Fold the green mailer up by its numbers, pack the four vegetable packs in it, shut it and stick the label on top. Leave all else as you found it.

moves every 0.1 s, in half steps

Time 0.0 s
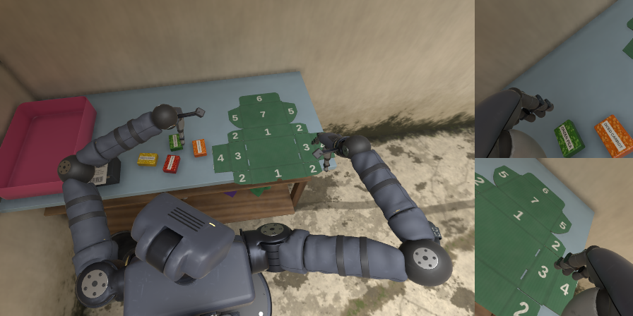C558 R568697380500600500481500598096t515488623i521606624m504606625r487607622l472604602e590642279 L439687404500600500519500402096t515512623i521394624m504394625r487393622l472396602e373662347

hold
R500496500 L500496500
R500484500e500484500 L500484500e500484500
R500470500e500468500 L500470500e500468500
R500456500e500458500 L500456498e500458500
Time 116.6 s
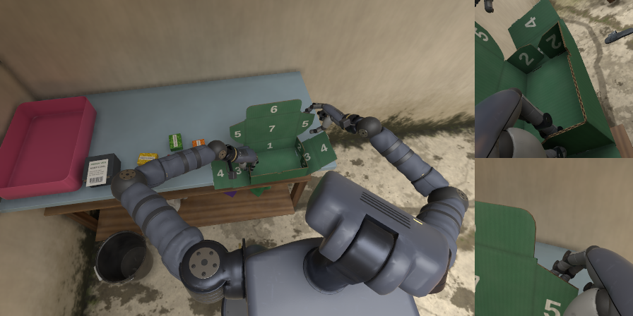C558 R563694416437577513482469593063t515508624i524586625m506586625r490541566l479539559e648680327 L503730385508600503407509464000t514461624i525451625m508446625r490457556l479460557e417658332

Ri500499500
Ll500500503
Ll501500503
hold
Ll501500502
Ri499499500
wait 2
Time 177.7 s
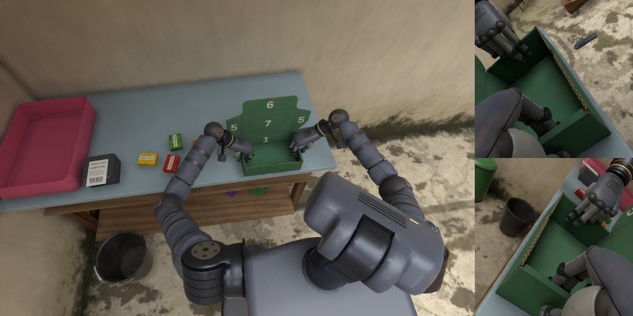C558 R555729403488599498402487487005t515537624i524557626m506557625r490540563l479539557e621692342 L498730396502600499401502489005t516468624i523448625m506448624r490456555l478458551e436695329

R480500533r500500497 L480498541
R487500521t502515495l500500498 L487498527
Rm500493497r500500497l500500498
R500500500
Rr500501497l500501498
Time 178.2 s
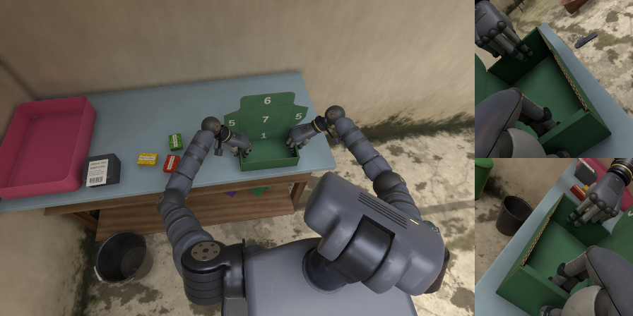C558 R553729408488599498402488488005t515537624i523557625m506557625r490540559l479540553e616691345 L495730401502600499401502490005t516468624i523448625m506448624r490456555l478458551e438693332

Lt502486496i498507497
hold
Rt501508498i500496499m500497499 Lt501493498i499503499m500502499
Rt499500500i500499500m500499500r500499501l500499501 Lt499500500i501500500m500500501
R500498500t500499500i500502500m500502500 Lt500501500i501498500m500498500
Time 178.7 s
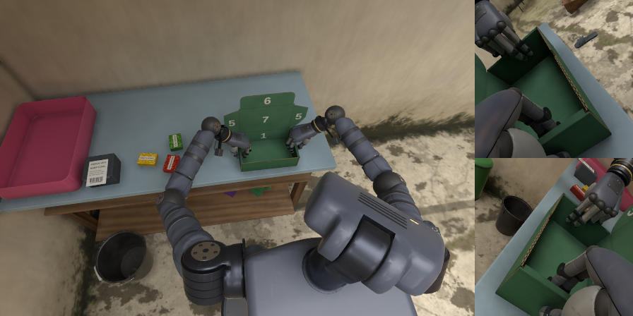C558 R552729408488599498402487488007t514535625i524557626m506557626r490541558l478540553e616691345 L495730401502600499401502490007t516469625i524447625m506447625r490456555l478458551e438693332

Rt500498500i499503500m500503500 Lt500502500i500497500m500497500
Rt500497500i500504500m500504500 Lt500503500i500496500m500496500
Rt500492500i500508500m500508500r500500502l500500502 Lt500507499i500489500m500489500r500501502l500501501
Rt501485500i500515500m500515500l500500503 Lt500514500i500481501m500482501r500503504l501503503
Rr500501504l500500503 Lt500520500i500476501m500477501r500502504l501502505
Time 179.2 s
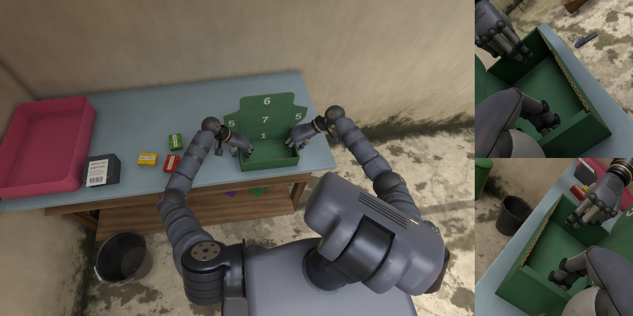C558 R552728408488599498402488488030t515524625i523570626m506570626r490540560l478540555e616691345 L495730401502600499401502490033t515480624i524432626m506432625r490459558l478461553e438693332

Ri500509500r500500504l500500503 Lt500524500i500475501m500475501r500502507
Rr500500504 Lt500526499i500472499m500474500l500500502
L498500500t500521498i500477499m500473500r500501505l500499503
Rr500500502l501500501 Lr500499504
Rl501500501 Lt500506499i500494499r500500504l500500503
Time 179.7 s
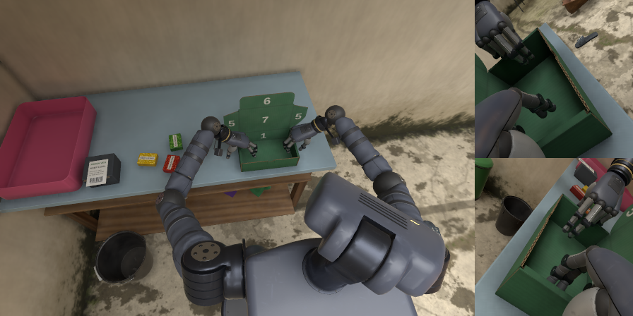C558 R552728408488599498402488488041t515519625i523575626m506575626r491540565l478540558e616691345 L495729401502600500401502490096t515511623i524397625m506395626r490460564l478460558e438693332

Li500497499r500500504
Rl500500501 Lr500500504
Rl500499501 Lr500500504l501500501
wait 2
Lr499499503
hold
R500492502 L500498500
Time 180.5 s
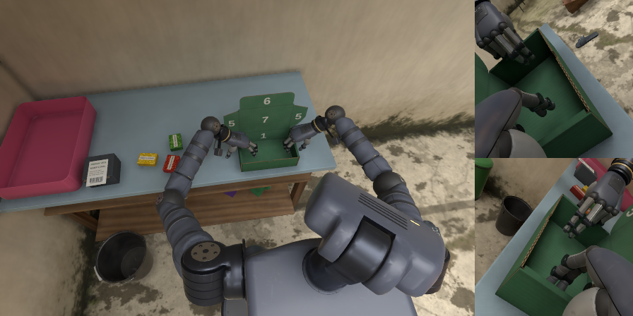C558 R552728408488599498402488488041t515519625i523575626m506575626r491540566l479539559e616691345 L495729401502600500401502490096t515513623i524394624m506394626r490460566l479461560e437693332

R500476500 L500482500500500496500
R500454500500502500500 L502458498500500490500
R500436498 L500434496501498488500r500500499
R512434493500502506500 L492430492501492488500r500500498
R533450486501506514500e543494482 L477444487502482490500
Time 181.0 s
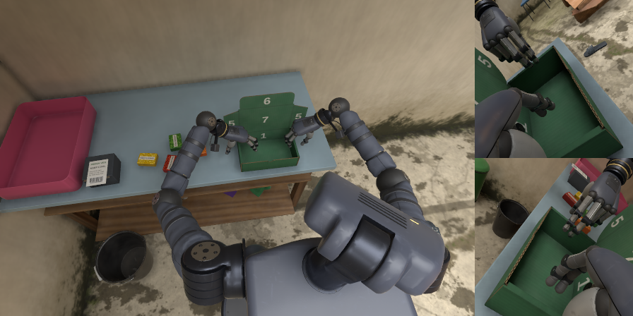C558 R553718408487599499401487489041t515519625i523575626m506575626r491540566l479539559e619688346 L495719401509600501401509488096t515513623i524394624m506394626r490460568l479461560e434691331

R553466482499510522500 L463462480500474494500
R565476475497510526500 L455472474500466498500
R569482475499512528500 L449476472500462498500
R567482475499512528500 L449478474500460498500
R567482475499512528500 L451482478500460500500
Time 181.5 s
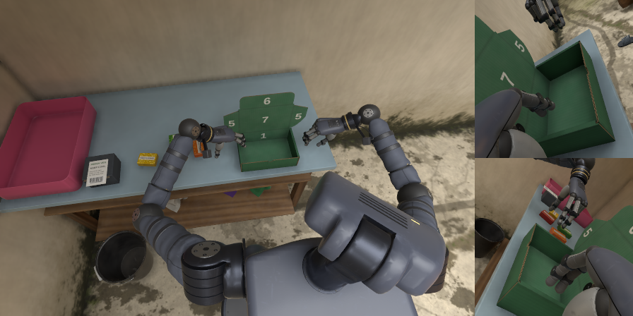C558 R569709401464593501407464499041t515519625i523575626m506575626r491540566l479539559e634692333 L483709395512599505411513457096t515513623i524394624m506394626r490460567l479461560e421691318

R567482475497512528500 L455488484500462500500e456484452
R553488482499508522500 L462492492498462500500e466486462
R526494491498504510500 L468498497496462502500
L472502507496462502500
L475508515496462502500
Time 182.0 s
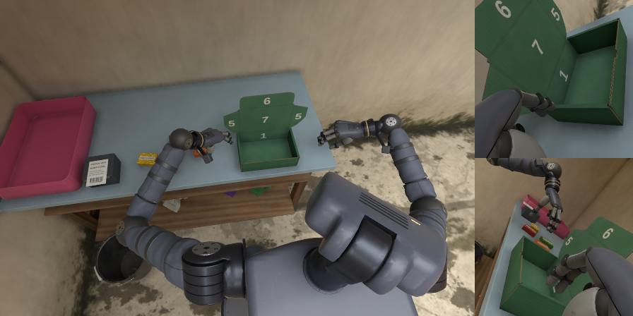C558 R579706397450587503414450505041t515519625i523575626m506575626r491540566l479539559e641694324 L473707393509599507431511428096t515513623i524394624m506394626r490460567l479461560e413688309

L479510517496462502500
R502500500 L483510517494462502500
L483510519494460502500
L483510521496460502500
L481510519496462502500
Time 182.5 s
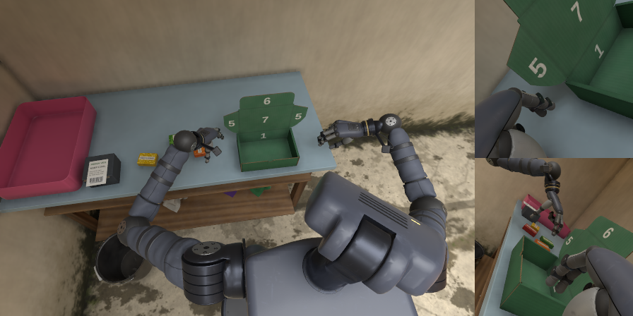C558 R579706398450587503413450505041t515519625i523575626m506575626r491540566l479539559e641694324 L467710398505600505462507408096t515513623i524394624m506394626r490460567l479461560e414689309

L483510517496462502500
L483510519496462502500
L481510519494462502500
L481510519494462502500
L481512519496462504500
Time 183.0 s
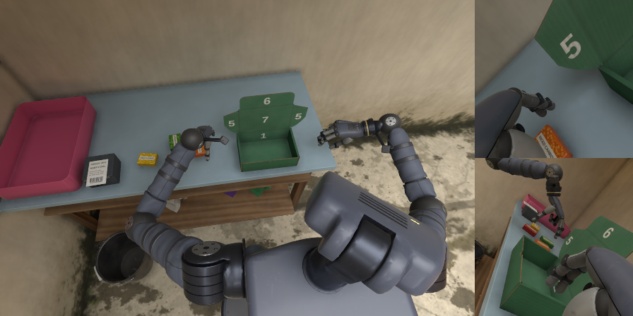C558 R579706398450587503413450505041t515519625i523575626m506575626r491540566l479539559e641694324 L463712402503600502493502400096t515513623i524394624m506394626r490460567l479461560e419691314

L479514521496466504500
L475514523496470502500
L471518527498478502500
L467524532498488502500
L464528536500494500500
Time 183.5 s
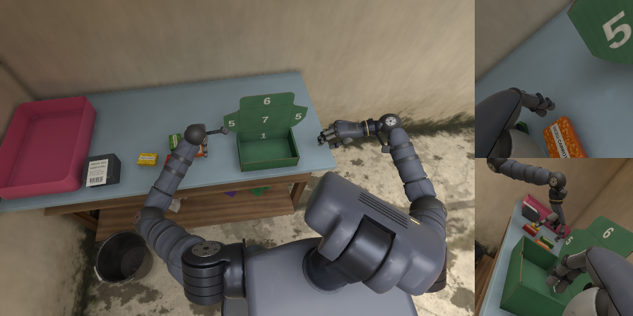C558 R579706398450587503413450505041t515519625i523575626m506575626r491540566l479539559e641694324 L455717410500600499520499402096t515513623i524394624m506394626r490460567l479461560e423693318

L460528538
L467522530
L485510513
L498502502
hold
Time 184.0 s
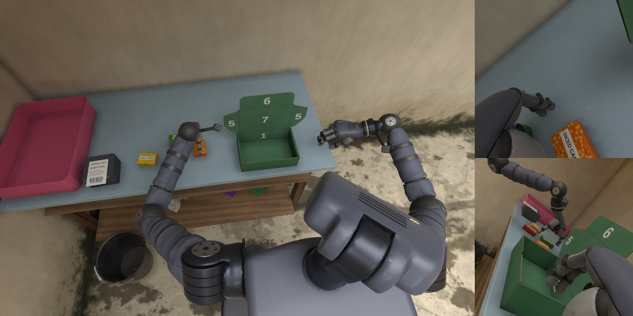C558 R579706398450587503413450505041t515519625i523575626m506575626r491540566l479539559e641694324 L449722416501600499521499402096t515513623i524394624m506394626r490460567l479461560e424693319

hold
L500518500
L500534500
L500542500
L500540500
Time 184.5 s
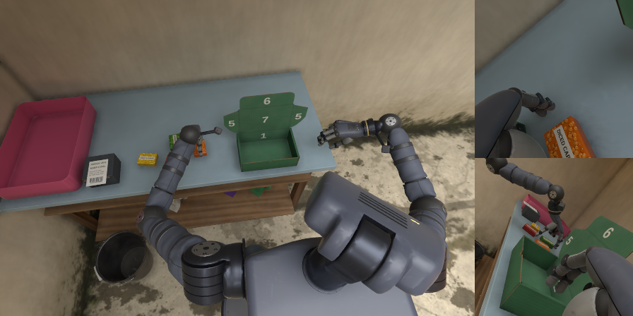C558 R579706398450587503413450505041t515519625i523575626m506575626r491540566l479539559e641694324 L449728416500600499521499402096t515513623i524394624m506394626r490460567l479461560e425695318

L500540500
L500536500
L500522500
hold
hold
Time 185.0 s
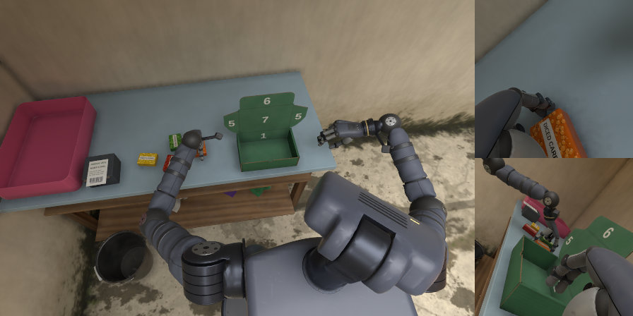C558 R579706398450587503413450505041t515519625i523575626m506575626r491540566l479539559e641694324 L449735416500600500521500402096t515513623i524394624m506394626r490460567l479461560e426697317

hold
hold
hold
L500498500
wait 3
Lt500495501i500508501m500505499
hold
Lt500495501i500507501m500505500
Lt500493500i500505500m500506500
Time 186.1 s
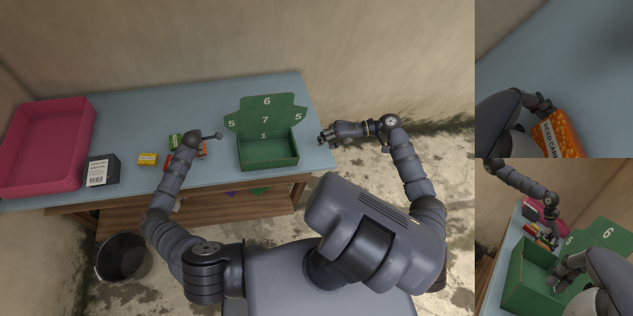C558 R579706398450587503413450505041t515519625i523575626m506575626r491540566l479539559e641694324 L449735416500600500521500402093t515508624i524402625m506398625r490460567l479461560e426697317

Lt500494500i500505500m500506500
Lt500495500i500504500m500505500
Lt500494500i500505500m500506500
Lt500494500i500505500m500506500
Lt500498500i499500500m500505500
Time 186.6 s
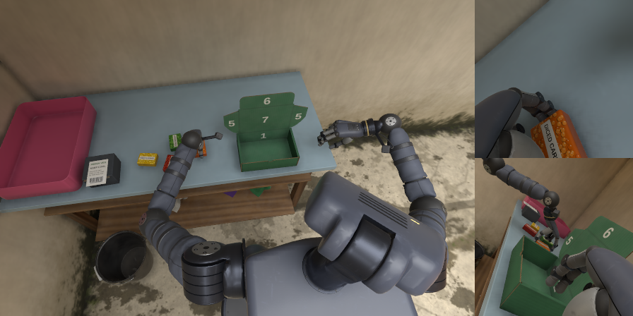C558 R579706398450587503413450505041t515519625i523575626m506575626r491540566l479539559e641694324 L449735416500600500521499402078t515500624i524408625m506407625r490460567l479461560e426697317

Lt500497500i500501500m500501500
Lt500491501i500503500m500502500r500500498l500500499
Lt500485501i500507500m500505500r500500497l500500497
Lt500482501i500508501m500507500
Lm500508500r500500497l501500497
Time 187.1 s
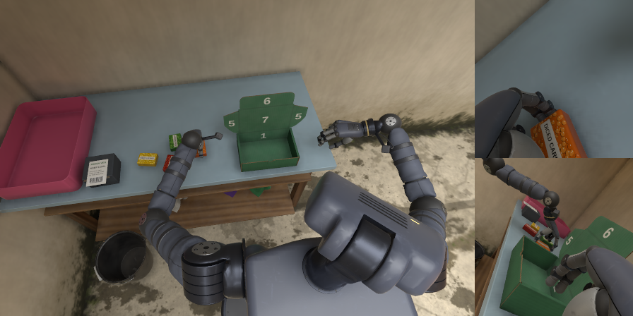C558 R579706398450587503413450505041t515519625i523575626m506575626r491540566l479539559e641694324 L449735416500600500521499402075t515498624i524408625m506407625r490460564l479461557e426697317

Li499509501m500509500r500500497
Li499510500l501499498
Lt501484500r500500497l500500498
hold
Lt501483500r500499497l500500498
L500480498
L502442498m500507499r500499497l500499498
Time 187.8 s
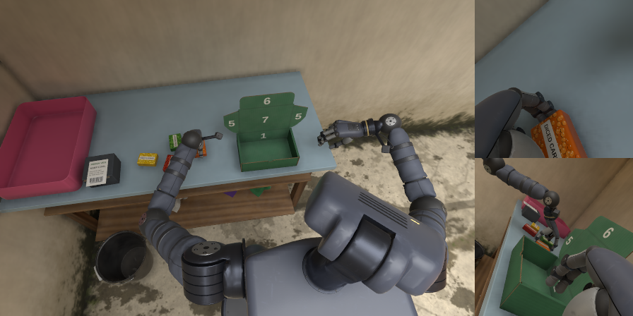C558 R579706398450587503413450505041t515519625i523575626m506575626r491540566l479539559e641694324 L449735416500600499521499402075t515499624i524409625m506408625r490460559l478460553e426697317

L518422489500502500500
L545430470500504502500
L568444455500506500500r500499499l500499499e496494502
L582452448500506500500e500498504
L588458448500506500500
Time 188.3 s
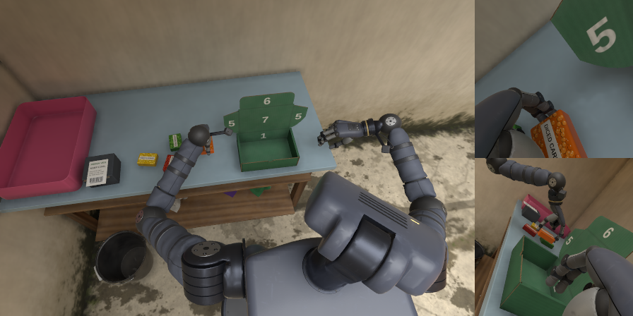C558 R579706398450587503413450505041t515519625i523575626m506575626r491540566l479539559e641694324 L459718409500600500518500402075t515499624i524409625m506408625r490459557l478459552e424694319

L592462456498506500500r500499499
L595470468498506500500
L597478483
R500500500 L602488497500504500500
L607494511
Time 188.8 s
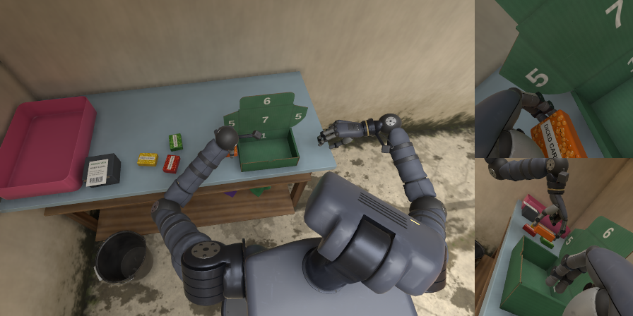C558 R579706398450587503413450505041t515519625i523575626m506575626r491540566l479539559e641694324 L487710400500600500513500401075t515499624i524409625m506408625r490458556l478458551e436696327

L609500519
L609502521
L609502521
L609502521500502498500e574476545
L607504521e566464545
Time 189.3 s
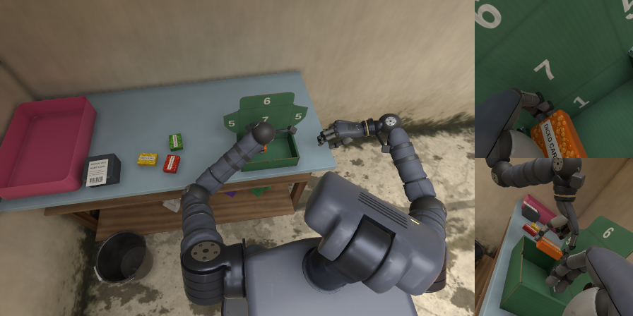C558 R579706398450587503413450505041t515519625i523575626m506575626r491540566l479539559e641694324 L517710406500600499512499401075t515499624i524409625m506408625r490458556l478458551e458695340

L603504523e574470537
L585518518
L557540511
L526562507
L506574506
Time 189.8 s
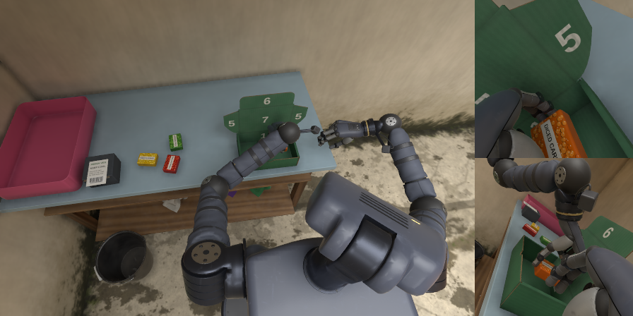C558 R579706398450587503413450505041t515519625i523575626m506575626r491540566l479539559e641694324 L536718410500600499512499401075t515499624i524409625m506408625r490458556l478458551e473693344

L500572504
L500560502
L500542500
L500528500
L498516500
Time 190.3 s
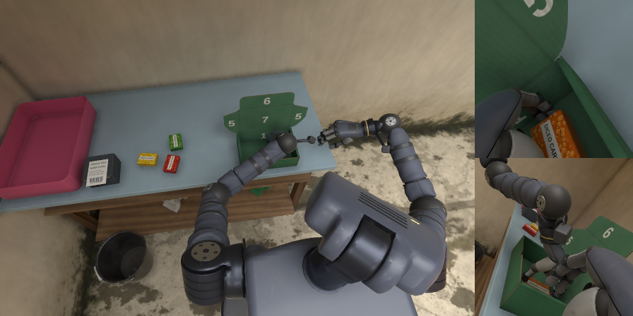C558 R579706398450587503413450505041t515519625i523575626m506575626r491540566l479539559e641694324 L536733411500600499512499401075t515499624i524409625m506408625r490458556l478458551e473698340

hold
hold
hold
Lt501492500i500504500m500504500
Lt499500500i500501500m500501500
Lt500501500i500498500m500498500
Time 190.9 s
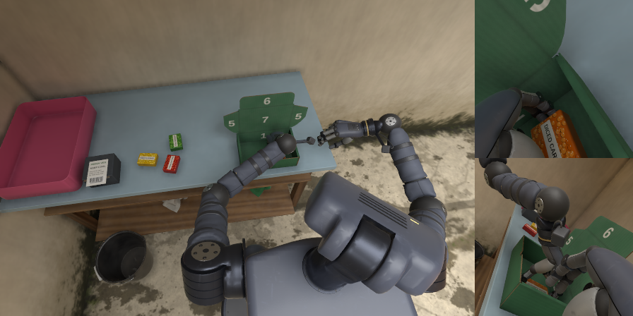C558 R579706398450587503413450505041t515519625i523575626m506575626r491540566l479539559e641694324 L536734411500600500512499401077t515500624i524408625m506408625r490458556l478458551e473699340

Lt500502500i500497500m500497500
Lt500503500i500496500m500496500
Lt500507500i500492500m500492500r500501502l500501501
Lt500507500i500491500m500492500r500503503l500500503
Li500494500r500502506l500501503
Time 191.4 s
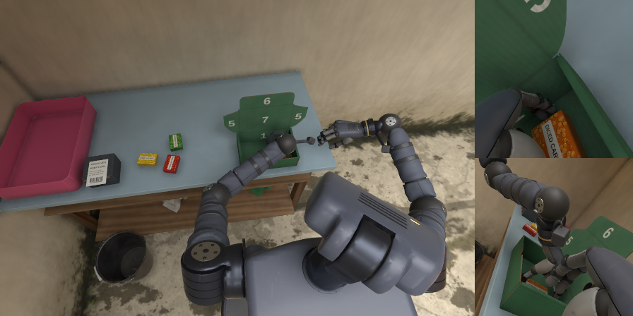C558 R579706398450587503413450505041t515519625i523575626m506575626r491540566l479539559e641694324 L536734411500600500512500401095t515508624i524397625m506399625r490460559l478459553e473699340

Lr500501504l501502506
Lr500500503
Lr500500502
Lr500500502l500500502
L500492500r500500502
L500478500r500500502
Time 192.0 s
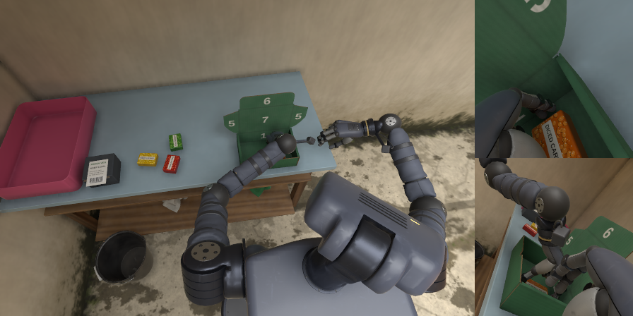C558 R579706398450587503413450505041t515519625i523575626m506575626r491540566l479539559e641694324 L536734411500600499512499401096t515509624i524397625m506398625r490460564l478461559e473698340

L500458500r500500502e497480514
L500442498
L494430494500500502500
L487420489
L485436487
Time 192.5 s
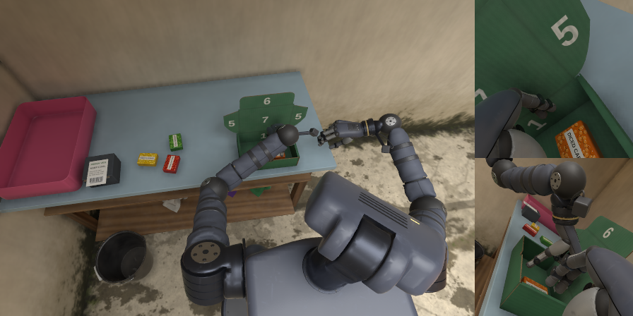C558 R579706398450587503413450505041t515519625i523575626m506575626r491540566l479539559e641694324 L535717409500600500512500401096t515509624i524397625m506398625r490460566l478461559e472693344

L492468492
hold
hold
hold
hold
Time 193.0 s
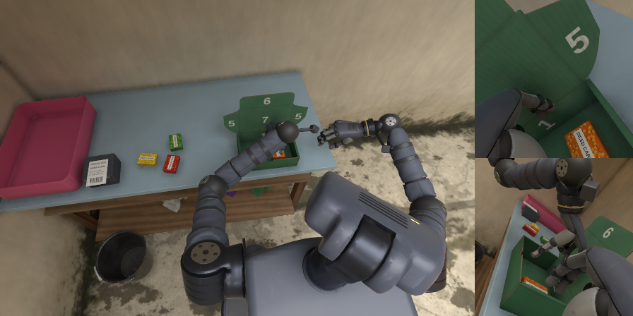C558 R579706398450587503413450505041t515519625i523575626m506575626r491540566l479539559e641694324 L534713409500600500512500401096t515509624i524397625m506398625r490460566l478461559e471692344

L454500494500504500500t500503499i500497499m500496500
L407498488500506500500e413510478
L383500487500508500500t500503499e394508469
L385498485500508498500e398506463
L389498485500508500500e404502458
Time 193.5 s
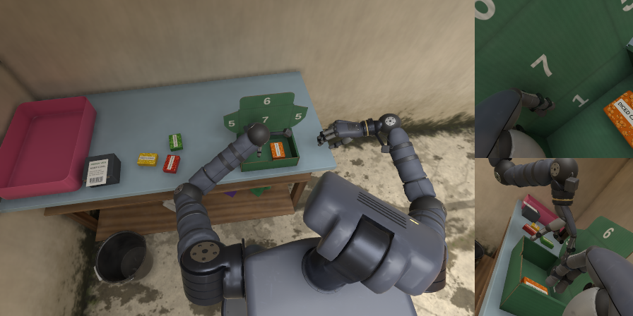C558 R579706398450587503413450505041t515519625i523575626m506575626r491540566l479539559e641694324 L512713406500600500506500400096t515512623i524394624m506394625r490460566l478461559e451694338

L391498487500508500500e408498454
L391500487498508500500e412492450
L389500487498508500500
L389498487500508500500
L389498485500510500500
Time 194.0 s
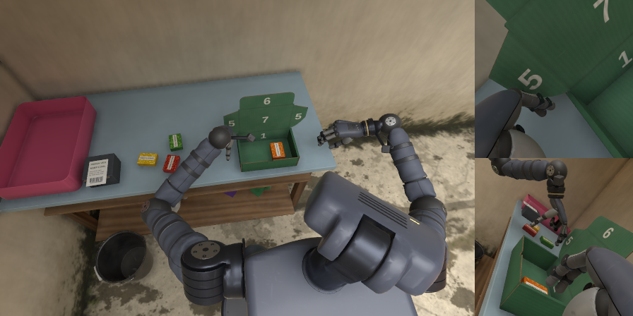C558 R579706398450587503413450505041t515519625i523575626m506575626r491540566l479539559e641694324 L479712402500600500498500400096t515512623i524394624m506394625r490460566l478461559e428691325

L389498485500508500500
L389498487500508500500
L389498487500508500500
L389498487500508500500
L391498487500508500500
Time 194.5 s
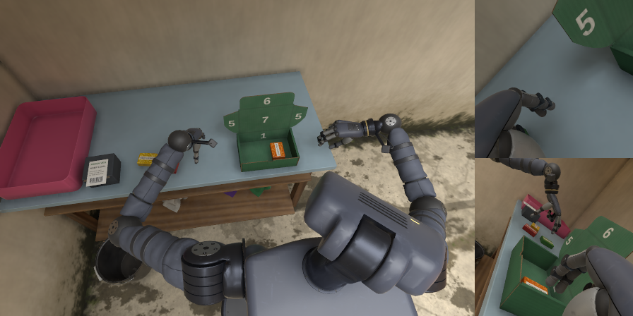C558 R579706398450587503413450505041t515519625i523575626m506575626r491540566l479539559e641694324 L449712399500600500490500401096t515512623i524394624m506394625r490460566l478461559e410684308

L393498487500508500500
L397500487500506500500
L403500488
L413498490
L426498491
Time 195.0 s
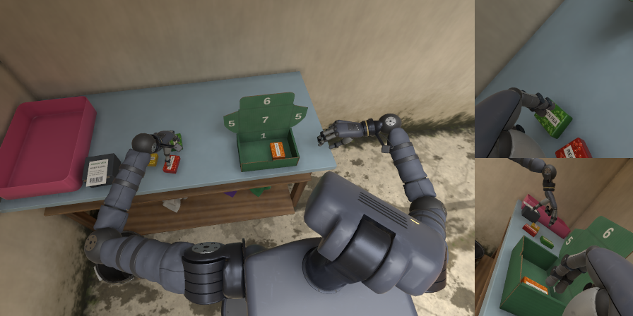C558 R579706398450587503413450505041t515519625i523575626m506575626r491540566l479539559e641694324 L424712396500600500486500401096t515512623i524394624m506394625r490460566l478461559e402675296

L454500494
hold
hold
hold
hold
hold
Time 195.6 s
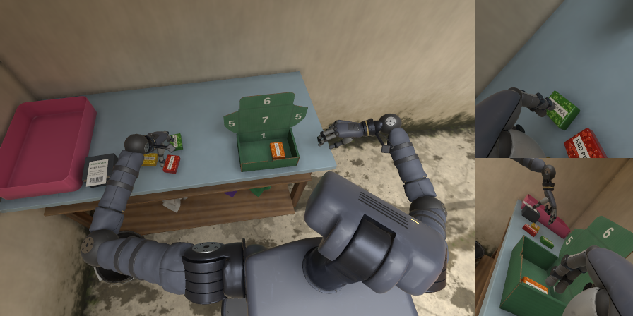C558 R579706398450587503413450505041t515519625i523575626m506575626r491540566l479539559e641694324 L420712395500600500486500401096t515512623i524394624m506394625r490460566l478461559e401673294

hold
hold
L502500500
hold
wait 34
L500532500500502500500e500502498
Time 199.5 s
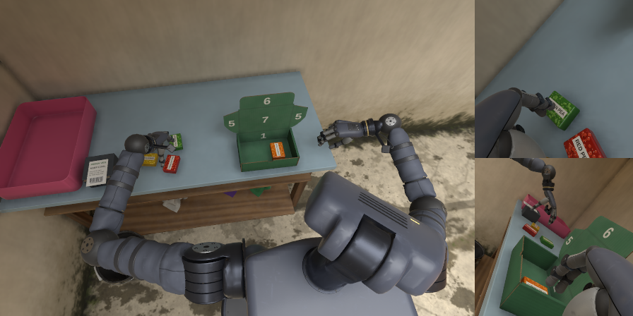C558 R579706398450587503413450505041t515519625i523575626m506575626r491540566l479539559e641694324 L420712395500600500486500401096t515512623i524394624m506394625r490460566l478461559e401673294

L498562500
L498570500
L500560500
L500550500
L500542500
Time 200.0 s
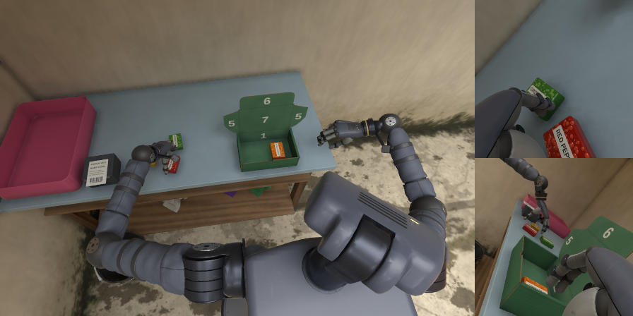C558 R579706398450587503413450505041t515519625i523575626m506575626r491540566l479539559e641694324 L420728395500600500485500401096t515512623i524394624m506394625r490460566l478461559e402678293

L500540500
L500538500
L500524500
hold
hold
hold
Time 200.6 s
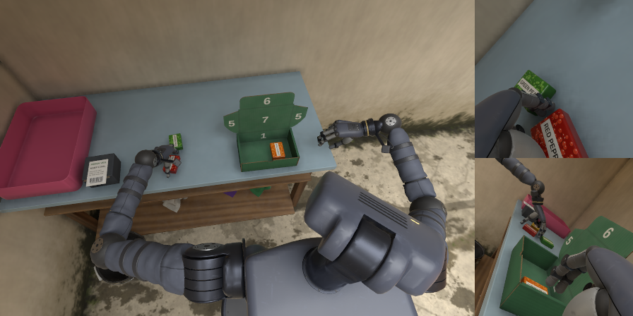C558 R579706398450587503413450505041t515519625i523575626m506575626r491540566l479539559e641694324 L420735395500600500485500401096t515512623i524394624m506394625r490460566l478461559e403681293

hold
hold
L500498500
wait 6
Lt500492501i500506501m500504500
Lt500490501i500508501m500505500
Li500508501m500505500
Lt500493500i500506500m500505500
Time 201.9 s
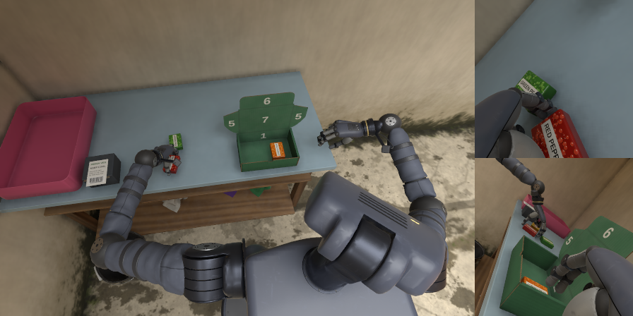C558 R579706398450587503413450505041t515519625i523575626m506575626r491540566l479539559e641694324 L420735396500600500485500401087t515503624i524403625m506399625r490460566l478461559e403681293

Lt500493500i500505500m500505500
Lt500493500i500505500m500505500
Lt500496500i500505500m500505500
Lt500499500i499500500m500505500
Lm500505500
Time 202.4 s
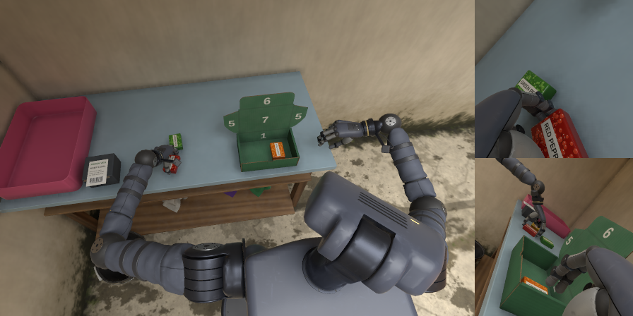C558 R579706398450587503413450505041t515519625i523575626m506575626r491540566l479539559e641694324 L420735396500600500485500401078t515499624i524406625m506406625r490460566l478461559e403681293

Lm500501500
Lt500491501i500505501m500502501
Lt500485501i500508501m500505500r500500498l501500498
Lt500481500i500509501m500508500r500500497
Lt501483500l501499497
Lr500500497
Li499509501r500500497l501500498
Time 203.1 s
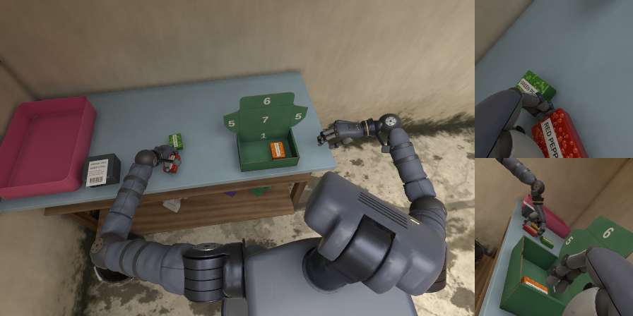C558 R579706398450587503413450505041t515519625i523575626m506575626r491540566l479539559e641694324 L420735396500600500485500401075t515497624i524406626m506406625r490460563l479460556e403681293

Ll500500498
L500496500r500500497l500500498
L502466500
L508432500500498500500r500499497l500499498
L536428500500496500500
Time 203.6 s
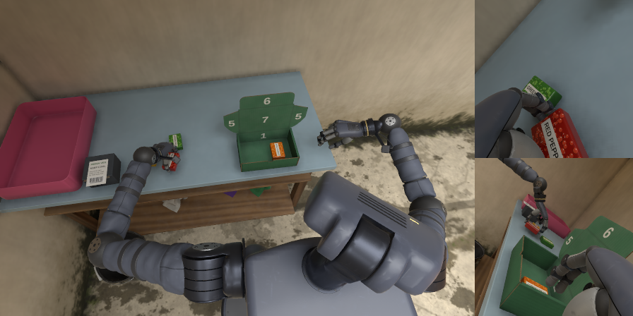C558 R579706398450587503413450505041t515519625i523575626m506575626r491540566l479539559e641694324 L420728396500600500486500401075t515497624i523407626m506406625r490460559l479460553e402678293

L570448503498492500500
L594464506498490500500r499499499l500499498
L604470505500488500500
L608472505500488500500
L608472503500488500500r500499499
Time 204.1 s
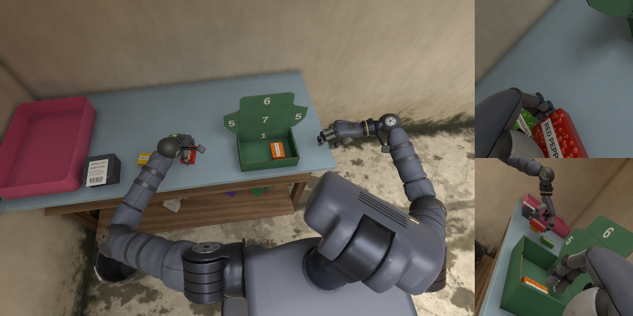C558 R579706398450587503413450505041t515519625i523575626m506575626r491540566l479539559e641694324 L444717396500600500495500400075t515497624i523407626m506406625r490459557l478458551e407683302

L608472505500488500500
L608472505500488500500
L608476507500490500500
L609480509500492500500
L609486515500492500500
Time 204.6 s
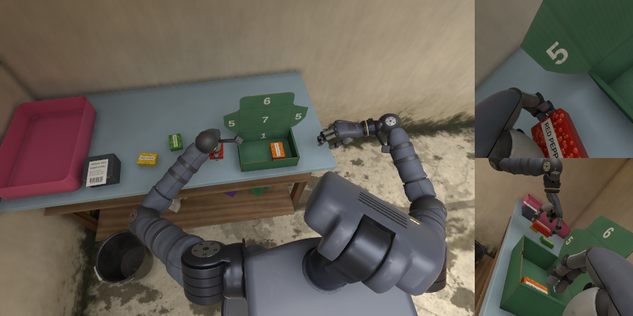C558 R579706398450587503413450505041t515519625i523575626m506575626r491540566l479539559e641694324 L473711398500600500506500400075t515497624i523407626m506406625r490458556l478458551e422691319

L609490519500494500500e577512570
L607498523500496500500e579506564
L605502525500496500500e585504558
L603506527500496498500e586504550
L595512526e580504540
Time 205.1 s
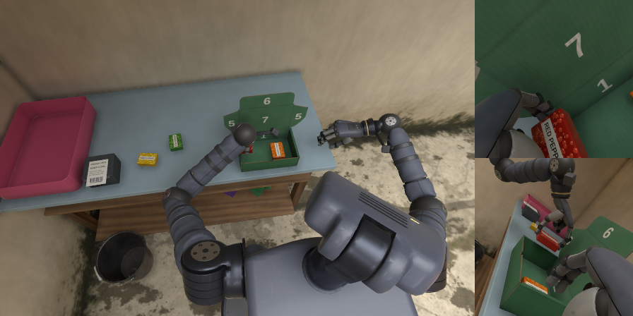C558 R579706398450587503413450505041t515519625i523575626m506575626r491540566l479539559e641694324 L499710404500600500510500401075t515497624i523407626m506406625r490458556l478458551e444693336

L567534519500498500500e555510519
L537556510
L512572505
L500578504
L498566502
